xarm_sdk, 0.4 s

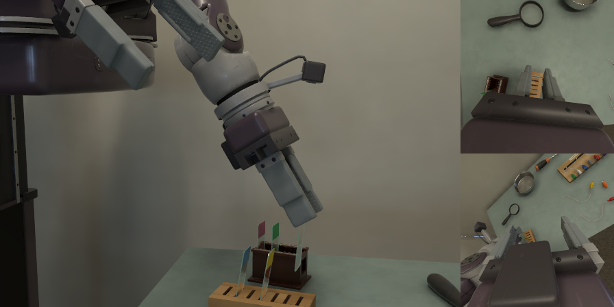R 325 -364 306, 72 -13 -69, -39 -89 -24, 94. L 436 -225 134, 52 -8 -85, -17 -99 -1, 25. Camera 470 -860 292, -19 97 -15, 98 19 0
right.set_servo_cartesian([324.6, -364.3, 306.5, -160.6, -43.4, -37.6])
right.set_gripper_position(850)
left.set_servo_cartesian([436.0, -225.3, 134.3, -179.4, -31.7, -10.2])
left.set_gripper_position(228)

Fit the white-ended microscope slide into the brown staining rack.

right.set_servo_cartesian([324.0, -363.9, 306.8, -160.6, -43.5, -37.6])
left.set_servo_cartesian([428.3, -157.1, 171.8, -175.9, -38.3, -14.3])
left.set_gripper_position(188)
